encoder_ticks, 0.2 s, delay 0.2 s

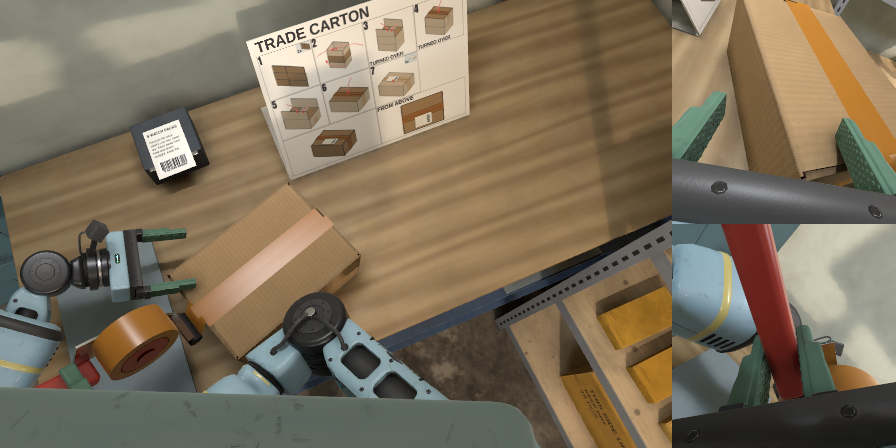R joints 77 -14 -96 109 -32 -102 23, 369 198 254, 94 33 0, 19 -53 82, 22. L joints 71 29 -58 75 120 -63 -66, 530 34 119, -11 -92 -37, -98 5 18, 92. Torso joints 462. Base. Camera 201 -132 967, 32 -12 -94, -36 -93 -1
2922,1894,951,3287,1684,892,2308,22,2860,2374,1389,2905,3417,1331,1300,92,462,0,0,2048

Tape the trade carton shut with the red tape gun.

2888,1938,955,3309,1648,921,2264,0,2857,2376,1377,2911,3390,1345,1289,92,461,0,0,2048
